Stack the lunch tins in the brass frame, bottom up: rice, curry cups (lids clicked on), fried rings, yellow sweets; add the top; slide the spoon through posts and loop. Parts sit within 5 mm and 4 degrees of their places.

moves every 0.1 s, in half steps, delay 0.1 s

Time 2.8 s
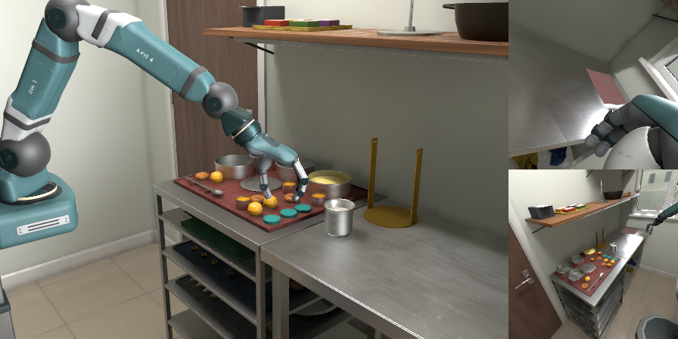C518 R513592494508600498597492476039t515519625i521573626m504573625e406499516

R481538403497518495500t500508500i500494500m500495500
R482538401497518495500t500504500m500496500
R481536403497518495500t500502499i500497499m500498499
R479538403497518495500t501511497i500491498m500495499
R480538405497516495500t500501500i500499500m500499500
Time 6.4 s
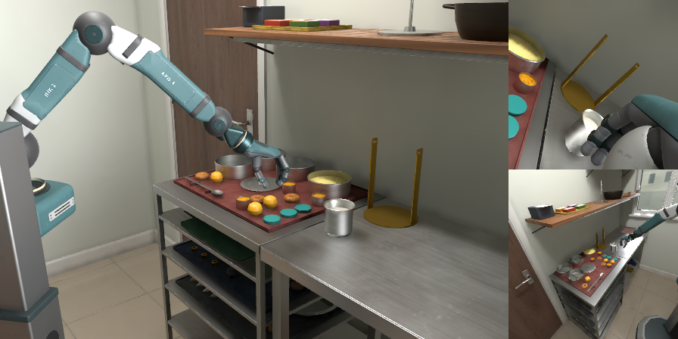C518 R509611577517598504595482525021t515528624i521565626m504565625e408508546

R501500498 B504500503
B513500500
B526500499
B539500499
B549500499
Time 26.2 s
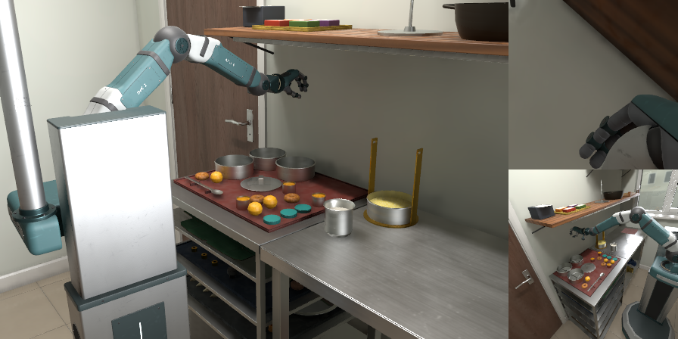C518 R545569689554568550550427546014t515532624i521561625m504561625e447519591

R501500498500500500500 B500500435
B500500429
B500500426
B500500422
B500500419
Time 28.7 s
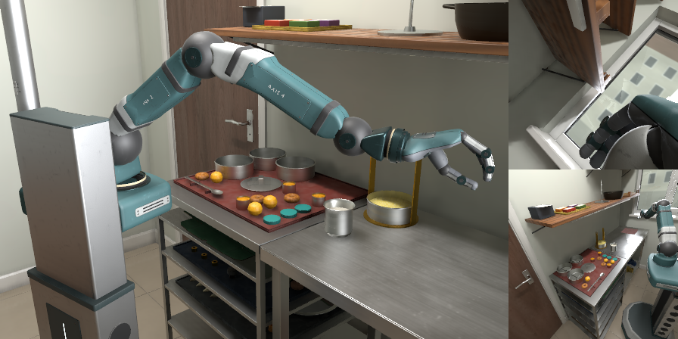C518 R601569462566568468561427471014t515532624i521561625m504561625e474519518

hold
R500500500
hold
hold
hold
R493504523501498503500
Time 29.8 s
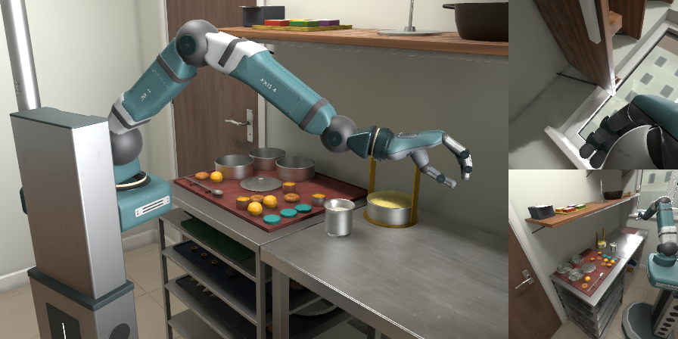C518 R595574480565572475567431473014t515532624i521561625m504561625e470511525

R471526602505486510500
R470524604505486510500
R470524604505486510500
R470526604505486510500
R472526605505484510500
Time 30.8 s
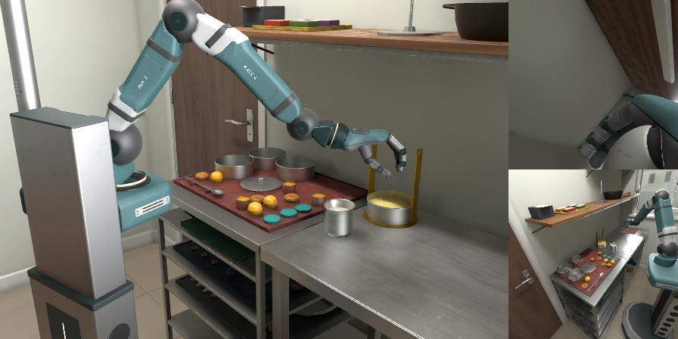C518 R579588535555584497583445489014t515532624i521561625m504561625e460501542

R470526604503482511500
R472524605503482511500
R472524605503482511500
R472524606501482511500
R470526606501482511500
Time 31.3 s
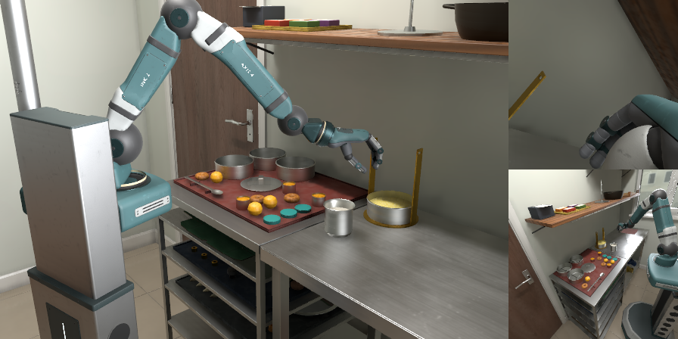C518 R570596565545589507589455504014t515532624i521561625m504561625e459500550

R472526606501482511500
R472524606501480511500
R472524606500480513500
R470524606500482513500
R470526606501482511500
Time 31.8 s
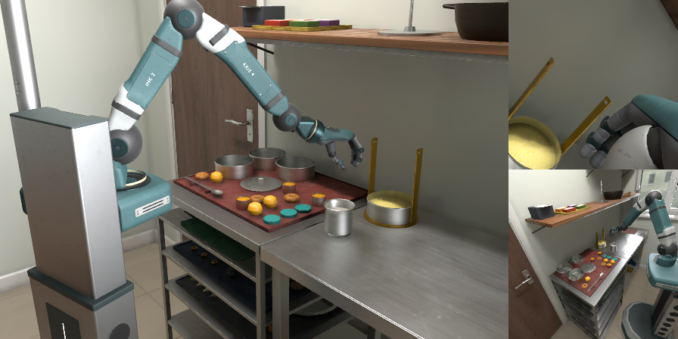C518 R563602589534593513591464518014t515532624i521561625m504561625e459501558

R470526606499480510500
R472524606499480510500
R469524608499480510500
R469526608498482512500
R470526606496482511500
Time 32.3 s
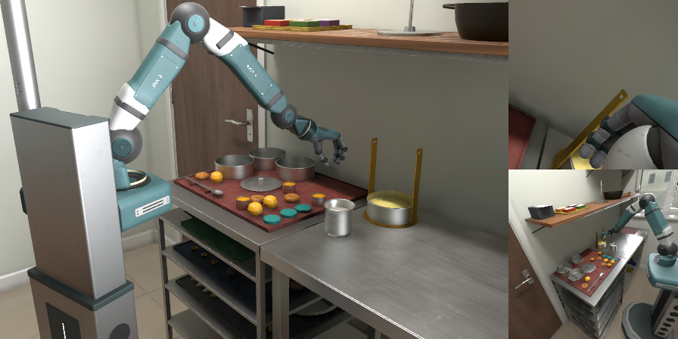C518 R555609617522596516590473535014t515532624i521561625m504561625e462505568

R470524606497482510500
R468524605497482510500
R468526605497482510500
R470526606498484508500
R469524608498484508500
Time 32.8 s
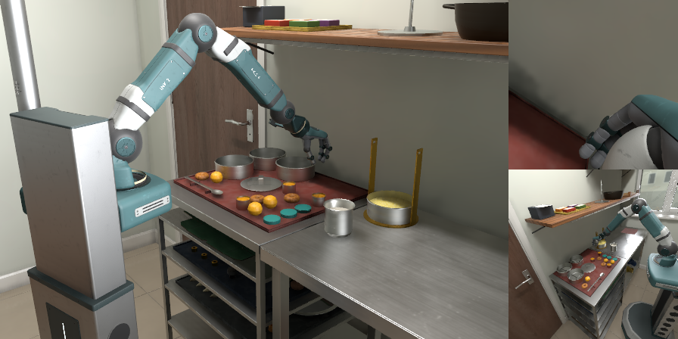C518 R547616645511598515585483550014t515532624i521561625m504561625e464512581

R468524605496484507500
R468526605495484509500
R468526605495484509500
R468524605496486507500
R468524605496486507500
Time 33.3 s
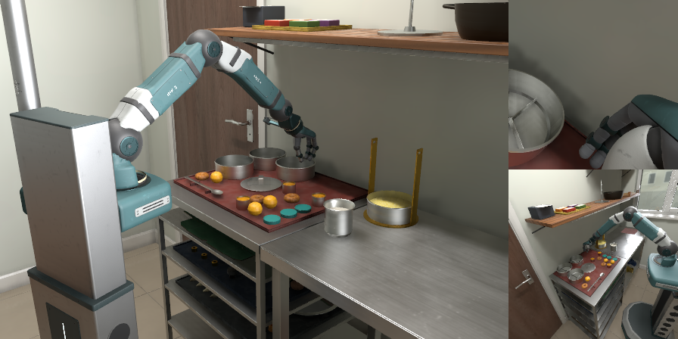C518 R539623672502599511578492562014t515532624i521561625m504561625e465524595

R468526603496486507500
R470524599496488505500
R473522590496490505500
R479516571496492505500
R486512550497494501500
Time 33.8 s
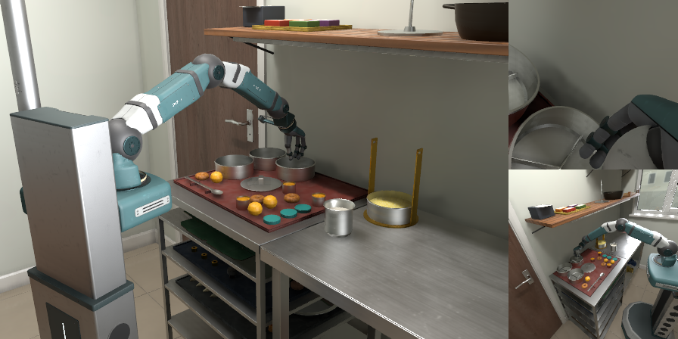C518 R532630698494600505571500571014t515532624i521561625m504561625e465542608

R491506527500496500500
hold
hold
hold
hold
hold
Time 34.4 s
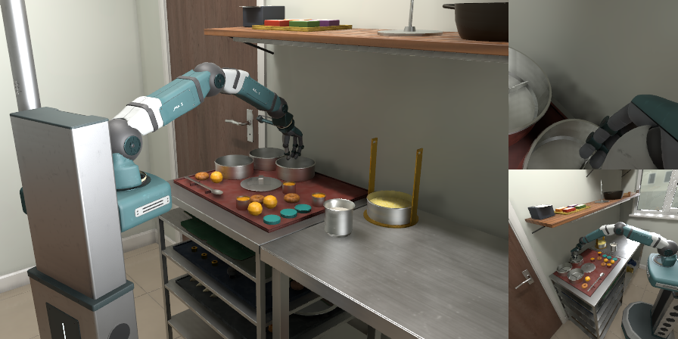C518 R531630700494600505570500571014t515532624i521561625m504561625e465545610

hold
hold
R502500501
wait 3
R496518499
R494538500
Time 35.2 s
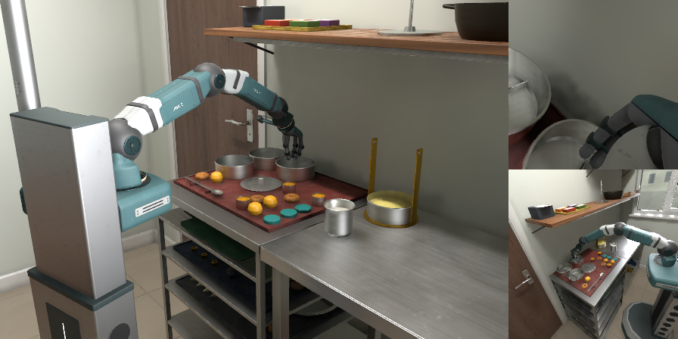C518 R531631700494600505570500571014t515532624i521561625m504561625e465546610

R493554502
R495558503
R496552501
R498538499
R500520500
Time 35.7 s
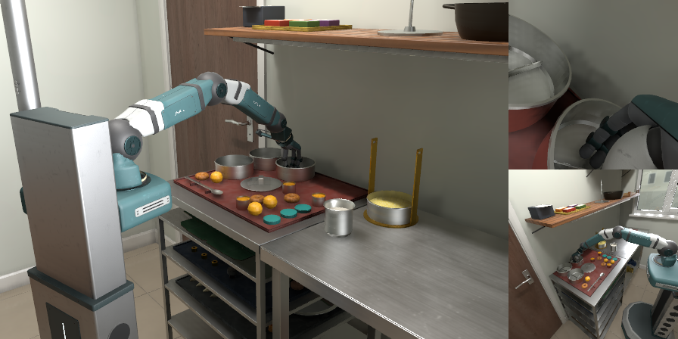C518 R529645700494600506570500572014t515532624i521561625m504561625e466553612

hold
hold
Rt500505500i500495500m500496500
hold
Rt500505500i500495500m500496500
Rt500505500i500494500m500501500
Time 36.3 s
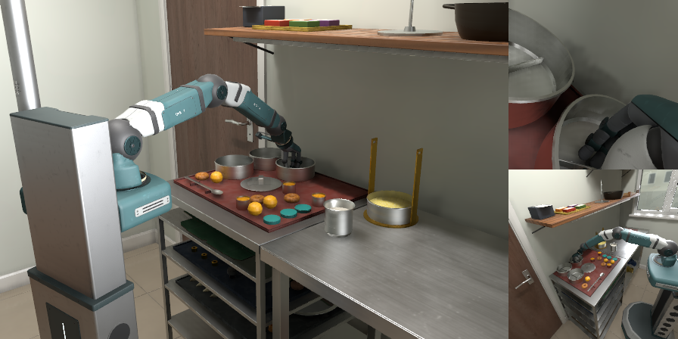C518 R530645700495600506570500572007t515536624i521557626m505558625e466553612

Rt500505500i500495500
Rt500501500i500497500m499500500
Rt501510496i499494497m500495499
Rt503520491i499488494m500491497
Rt504529486i498483491m501488495
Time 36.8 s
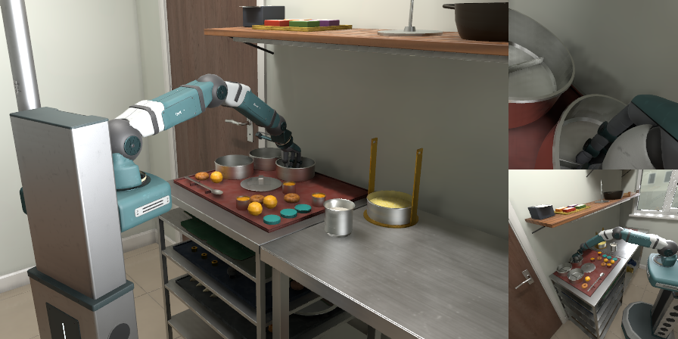C518 R530646700494600506570500572000t515540624i522550624m504558625e466553612

Rt504527486i498485492
Rt504527486
hold
Rt505527487m500489495
R500498500
R499486502
R501472498
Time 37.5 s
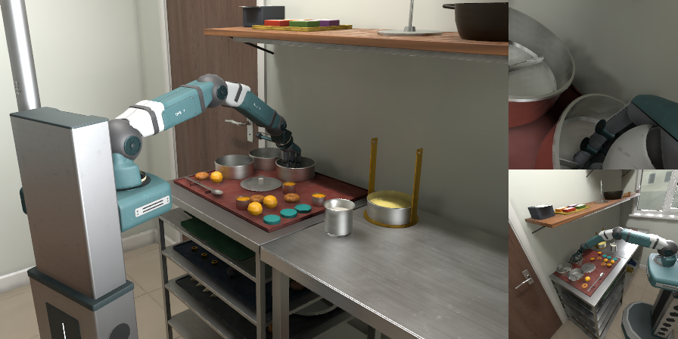C518 R530645700494600505570500572000t514541623i524549624m505557624e466553612

R503468484500502500500
R509470465500504500500
R517468447500508500500
R525466430500510500500
R527466416498510499500
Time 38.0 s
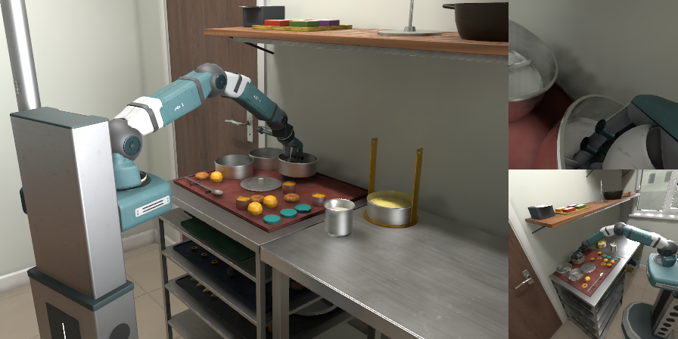C518 R532637692495600506573500569000t514541623i524549624m505557625e467540606

R530466407498512499500t506527487i495485492m500489495
R534466404498514499500
R534468402497514501500
R534470402497514501500
R535472400498514499500
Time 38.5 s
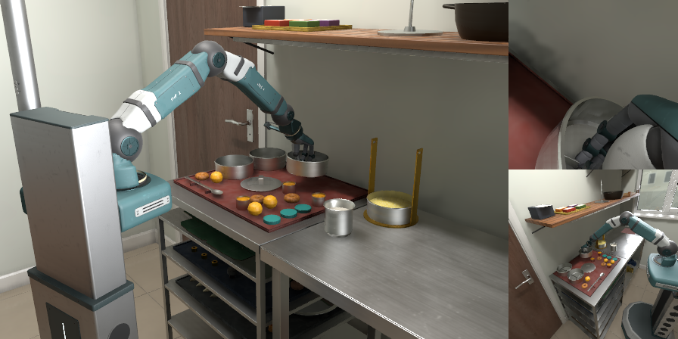C518 R541628664496600506581500558000t514541623i522550624m505555624e468525593

R535474400498514499500
R537476400498516499500
R539478399498516499500t508527487
R539480399498516499500
R542484398497516501500
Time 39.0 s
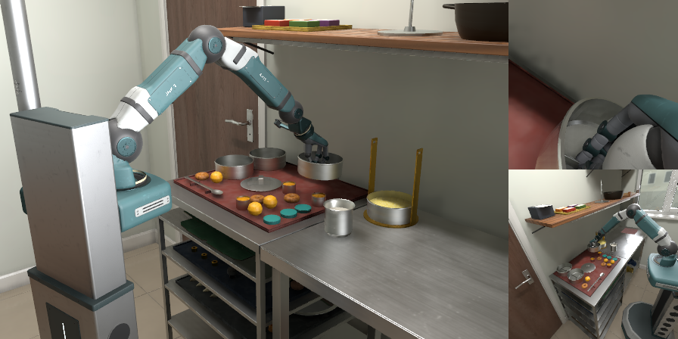C518 R549622641497600506588500547000t514541623i522550624m505555624e468516581

R543486400497516501500
R547488402498516499500
R553492404498516499500
R560494408498516499500
R568496415496514499500
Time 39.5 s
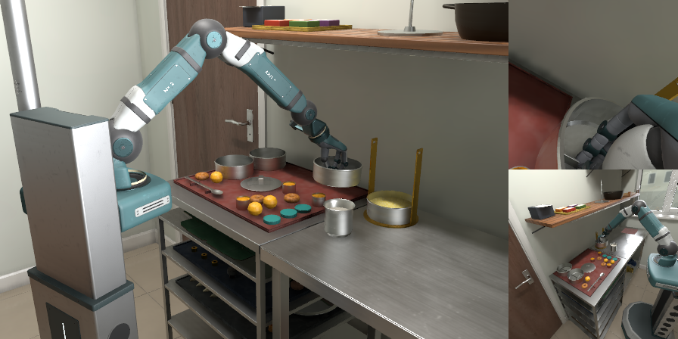C518 R561620615498600505594500533000t515541623i522550624m505555624e472515570

R579498431496510499500
R586500450496508499500
R583500470498506499500
R576498487
R562496497499500497500
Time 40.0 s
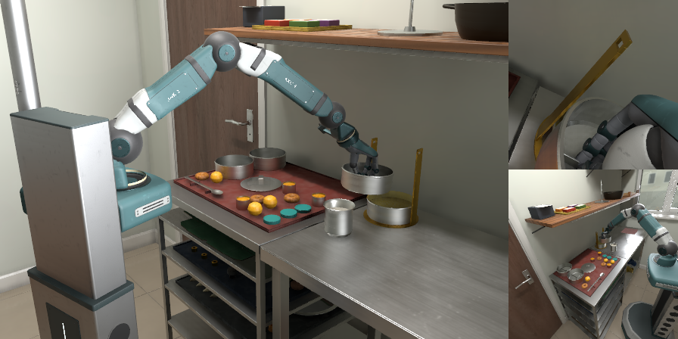C518 R582619602498600503597501525000t515541623i522550624m505555624e483526567

R544496500499500497500
R523498501
R506498500
hold
hold
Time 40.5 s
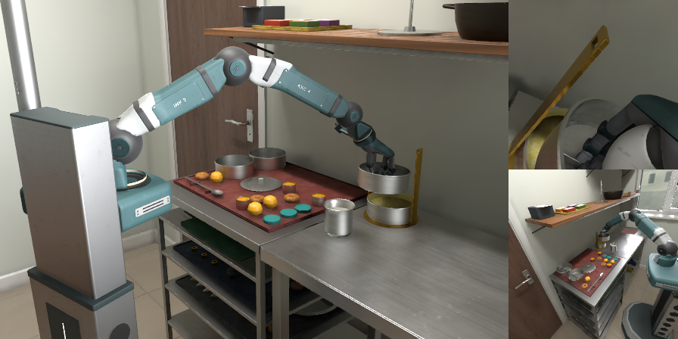C518 R590619602499600502597500525000t515541623i522550624m505555624e486531567

hold
hold
R511498510503502497500
R524498518506504494500
R531498527506504494500
R534500530506502496500
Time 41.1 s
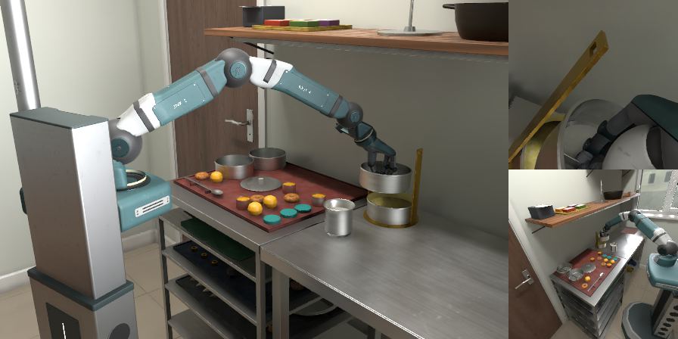C518 R593619605502600505597497523000t515541623i522550624m505555624e488534569

R535502528
R530506523503502499500
R519514513507506498500
R509522505509510499500
R504526499510514501500
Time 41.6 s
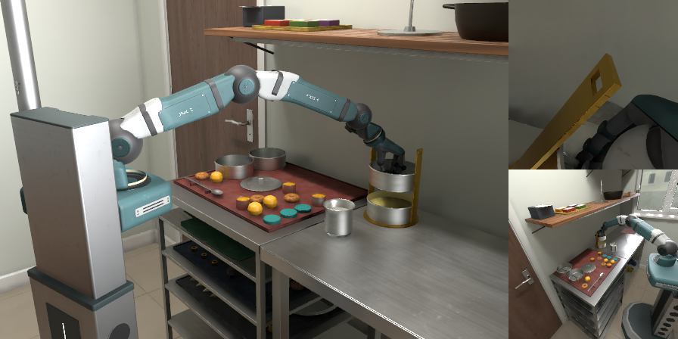C518 R601622611503599510598495519000t515541623i522550624m505555624e491544571

R503528497512514502500
R503532497513514500500
R501530496511512499500
R501528498508510501500
R501530498
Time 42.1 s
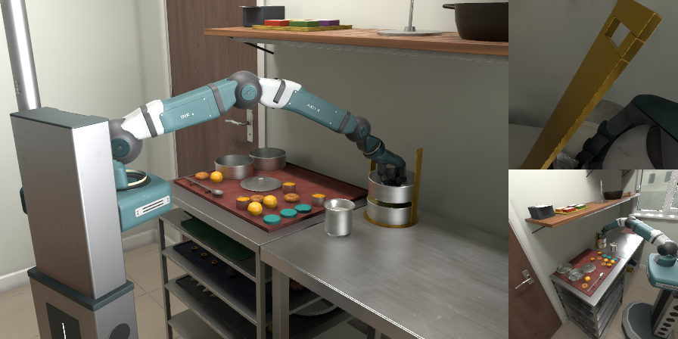C518 R601630611504598520600494506000t515541623i522551624m505554624e493547571

R501524498502502501500
R500516500
hold
hold
hold
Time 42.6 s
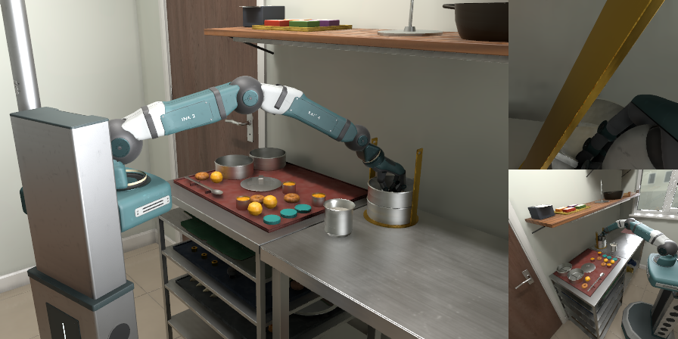C518 R602634611504598520600494506000t515541623i522551624m505554623e493550571

R501504498
R501504496
R504504499
R505504504
R499504504t507528486m500493497
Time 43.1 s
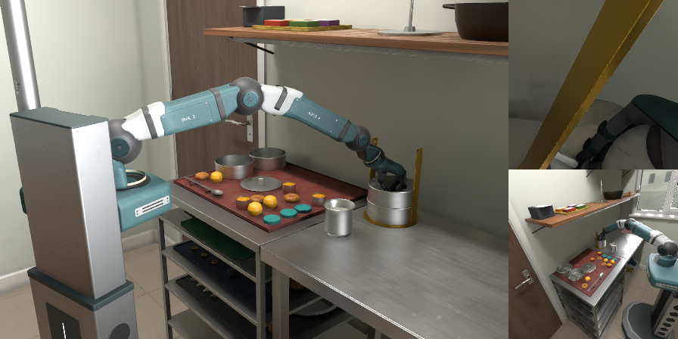C518 R602634611504598520600494506000t516541624i522551624m505553623e494551571

R494504500
R495504503
R500504506
R501504504
R502504501
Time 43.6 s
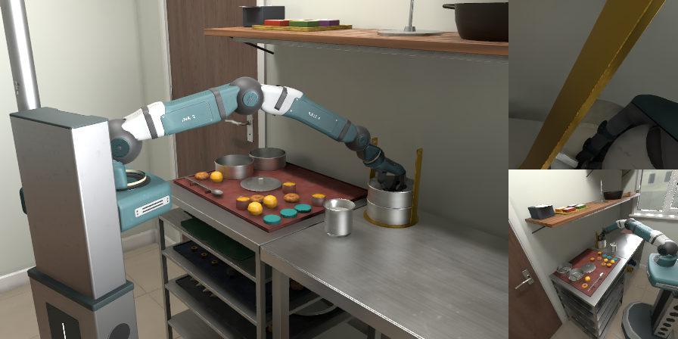C518 R602634611504598520600494506000t516541623i522551624m505554623e494551571

R500504500
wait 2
Rt505521490i498487494m500495498
R499502502t502507497i499496498m500498499
Rt500499500i500501500m500501500
Rt500497500i501503500m500503500
Rt500495500i501505500m500505500
R499500502t500491500i500510500m500509501
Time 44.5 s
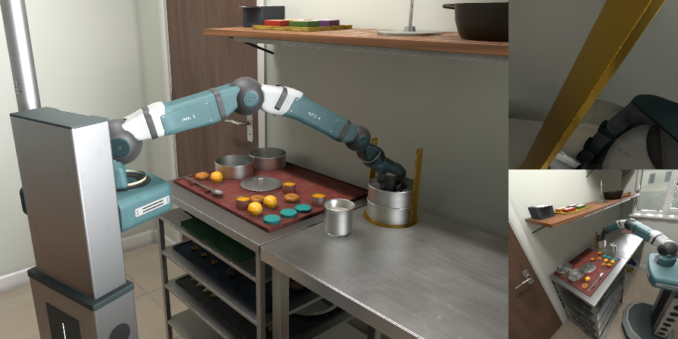C518 R602634611504598520600494506001t515539623i521554625m505556623e494550571

R499488502t500490501m500511502
R500472500t500490502i500506501m499511503
R500454500t500497501i500502501m499502502
R500444500t500501500m500497500
R500444500
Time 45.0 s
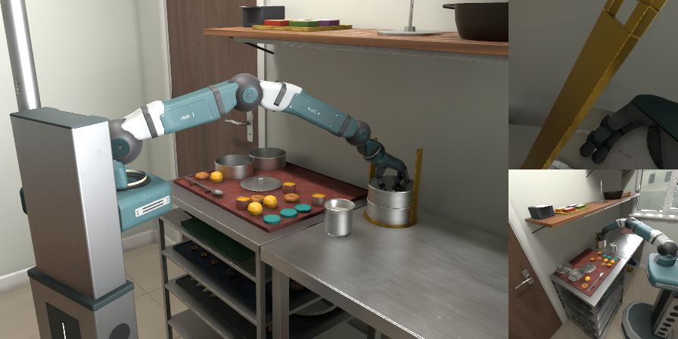C518 R602625611504598521600494505020t515529625i521563626m504566626e492546571

R500452500
R500474500m500499500
hold
R500500500
hold
hold
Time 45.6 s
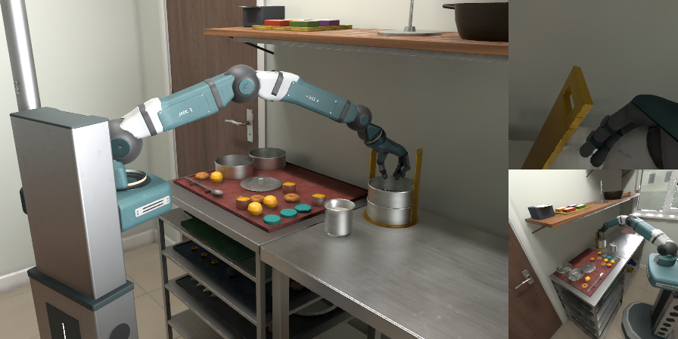C518 R602619611504598520600494505017t515530624i521563626m504563625e491542570

hold
Rt500499500i500502500m500499500
Rt500490502i499513502m500493496
Rt500475502i497528502m501482477
Rt500465500i496537499m501482461
Rt500467497i495530496m502490459
Rm501497474
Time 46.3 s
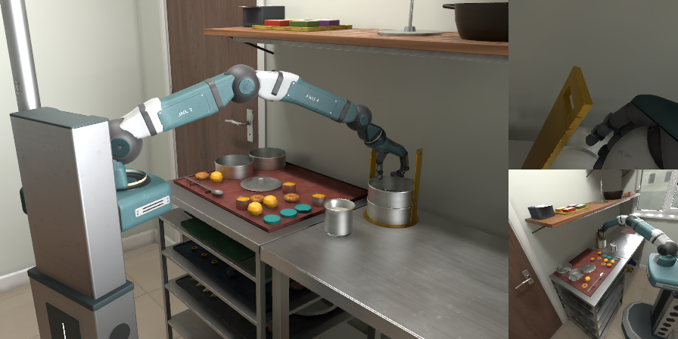C518 R602619611504598520600494505051t515503626i518595627m505544595e491542570

hold
Rt500496499m500500494
hold
hold
R481490500502502501500t500510501i499494501
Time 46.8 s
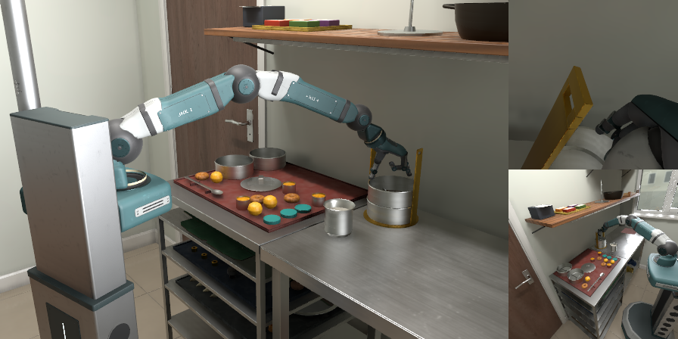C518 R602619611504598520600494505071t515488623i516604624m506544574e491542570

R460480501504502501500t500516501i499487501
R436474502504502501500t500515501i500487501
R420480501504502501500t500512500
R409492502506502502500t500506500i500494499
R403506502505502504500t500504500i500497500
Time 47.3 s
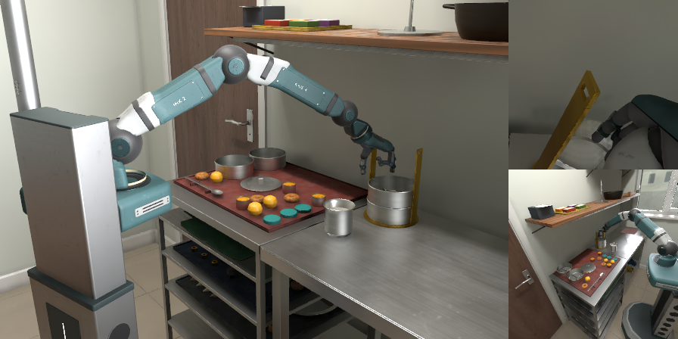C518 R587615611505597524600494503046t515505624i515590626m506544574e481524569

R401520501507502504500i500497500
R403530502508504502500t500506500i500497500
R406538505510504503500t500501500i500501500
R408542506509504505500t500506500i500495500m500500499
R410546506509504505500t500498500i500500499m500499500
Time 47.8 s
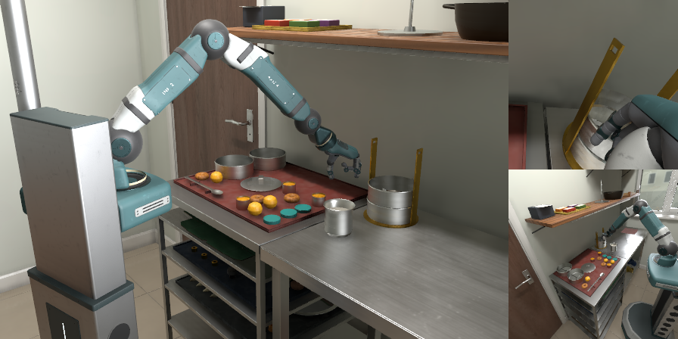C518 R561621612504595531600496500039t515510624i515586626m506544574e471513569

R411548507509504505500i500500499
R418544507509502505500t500496500i500502500m500500501
R427538510508502502500
R442530510506500502500
R460520508505500504500
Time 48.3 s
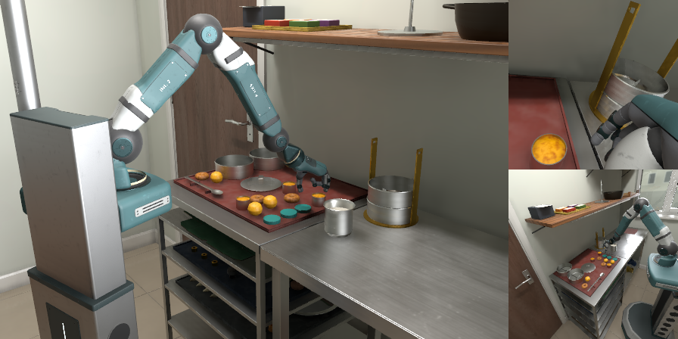C518 R540633614502592539600499497041t515508624i515585625m506544574e468511572

R479510506
hold
R499500502500500500500
R500500500
hold
R500502500
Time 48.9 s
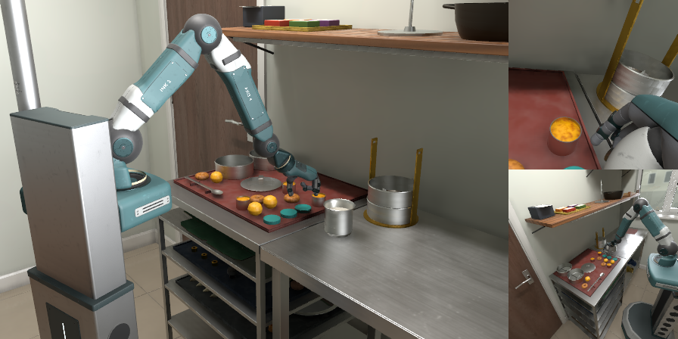C518 R536635615501592540600500497041t515508624i515585625m506544575e467511572

R500514500
R500530500
R500542500
R500546500
R500540500
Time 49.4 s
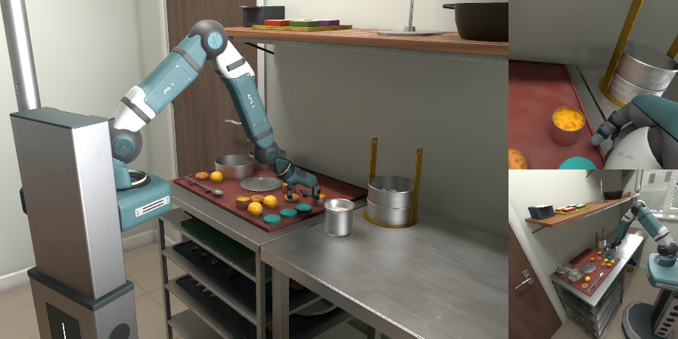C518 R536643615501592540600500497041t515508624i515585625m506544575e472516575

R500530500
R501516498
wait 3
Rt500505500i500495500
hold
hold
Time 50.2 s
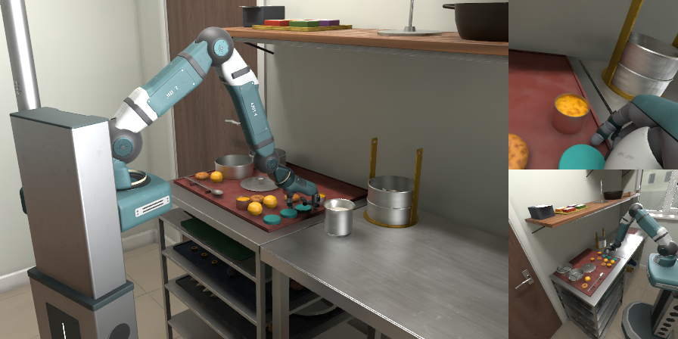C518 R536647615501592540600500497040t516509624i515584626m506544575e474519576

R500502500t499505500i500495500
Ri500495500
Rt499499500
Ri500495500
Ri499495500
Ri499495500
Ri500494500
Ri500494500
Ri500493500
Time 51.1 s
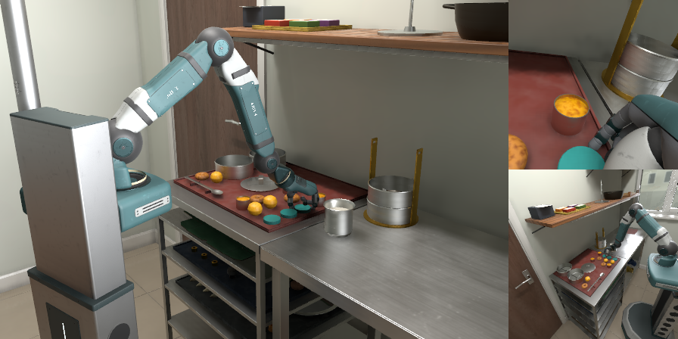C518 R536646615502592540600500497035t515509624i515575626m506544575e474519576

Ri500493499
Rt500501500i500496499
Rt500506500i501493499m500500499
Rt500511499i501491498m500500497
Rt500513499i501487498
Rm500500497
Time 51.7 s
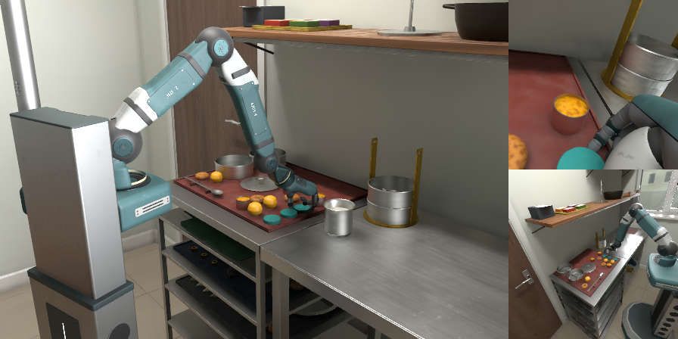C518 R536646615501592540600500497033t515510624i515573626m506544573e474519576

Rm500500497
Rm500500497
Rm500500497
hold
Rm500500497
R500492500
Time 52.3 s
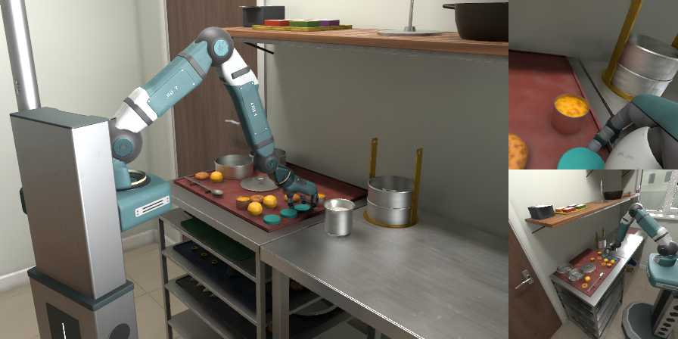C518 R536646615502592540600500497032t515511624i515573626m506544567e474519576

R500474500m500500497
R508454507
R522444518m500501497
R539448530500498500500
R554460541
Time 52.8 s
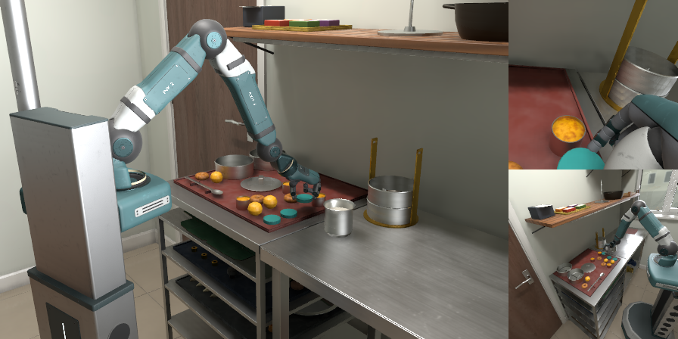C518 R540636618501592540600500497033t515511624i515573626m506545563e470514574

R557474544500498500500
R547488536500498500500
R530496523
R514498509
hold
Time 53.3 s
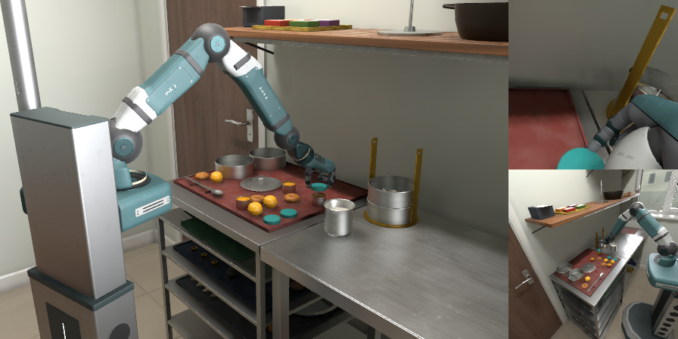C518 R551632626500592540600500499033t515511624i515573626m506545563e472517576

hold
hold
R500516500
R499530502
R499532502
R500526500
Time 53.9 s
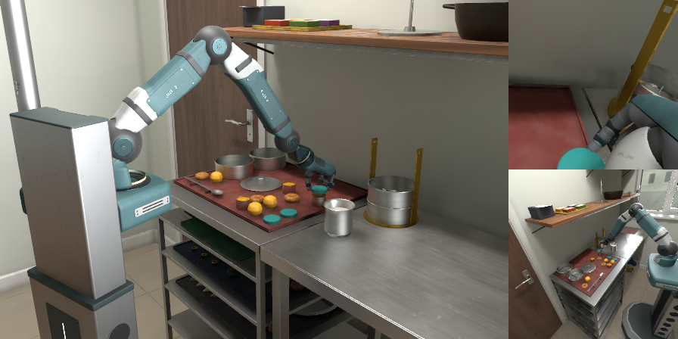C518 R551636626500592540600500499033t515511624i515573626m506545563e474520577

R500518500
R500512500
hold
R500502500
hold
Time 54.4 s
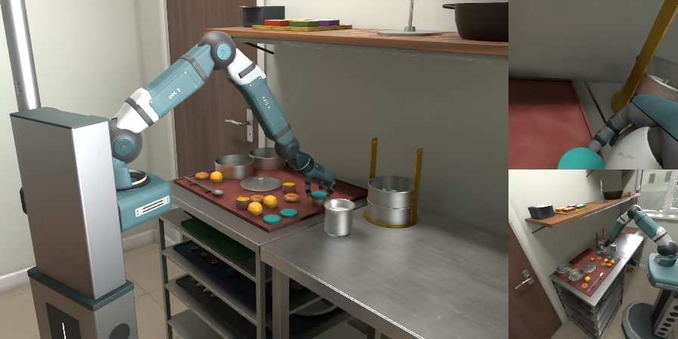C518 R551640626500592540600500499033t515511624i515572626m506545563e475522578

hold
Rt500509499i501491498
R500500500t500503500i500497500
Rt500499500i500501500
R500498500t500497500i500503500
R500488500t500495500i500505500
R500478500t500495500i500511499m500499505
R500482500t500499500i500508500m500498507
Rt500504500m500498508
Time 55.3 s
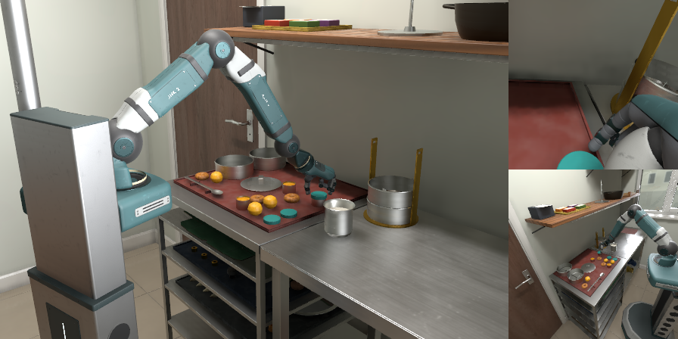C518 R551637626500592540600500499042t515505624i515581625m506544565e474520577

Rt500505500m500500506
Ri500499500m500501504
R500500500498498499500t500506500i500495500m500501503
R500498500494494498500t500512500i500489500
R499498502490488497500i500489500
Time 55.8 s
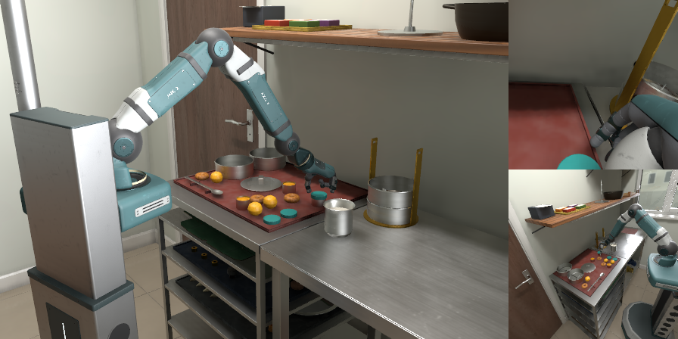C518 R551636626500592539600500500035t515512624i515581626m506544573e474520577

R499498504485480495500t500510500i500487500
R499498504478476495500t500509500i500493500
R497498503477472494500t500508500i500493500
R497498503477472494500t501508498i502488497m500500499
R498500506477472494500t500502500i500497500m500500501
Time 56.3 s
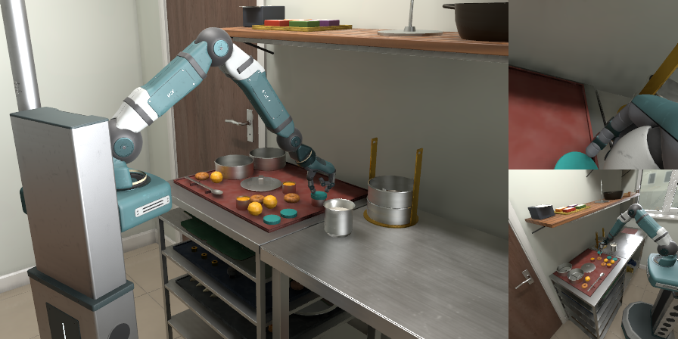C518 R550636626498597523598497521013t515527624i515567626m506544574e473519578

R498500506478472495500t501509498i502489497m500500499
R497500503478472495500t502518495i503483494m500500497
R497498503480474496500t499499501i499503501m500500501
R497498503487480496500t499493502
R499500504490486497500m500500502
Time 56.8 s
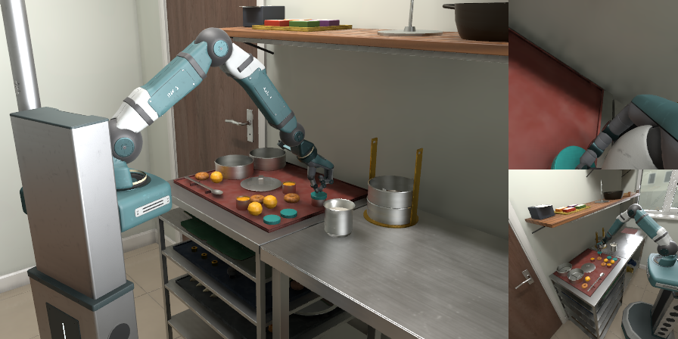C518 R550636626499600503589499545000t516536623i517556624m506543573e473520579

R499500502494492498500
Ri500502500
R500506500
R500512500
R500514500
